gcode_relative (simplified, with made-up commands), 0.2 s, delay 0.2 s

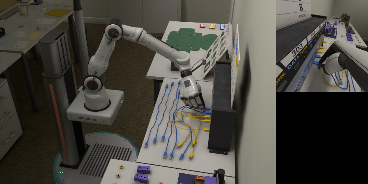R 717 -54 91, 48 0 -88, 0 -100 0, 0, tips 22 55 177, 24 77 179, 9 62 97, -14 57 86, -30 57 78. Base. Camera 745 -1514 1144, -22 81 -55, 97 24 -3

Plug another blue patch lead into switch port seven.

G91 G1 X4.1 Y-0.1 Z0.1
M100 (thumb) 0.2 1.1 -0.9
M100 (middle) 0.0 0.1 -3.7
M100 (ring) -0.9 0.6 -2.4
M100 (little) -0.5 1.1 -2.9
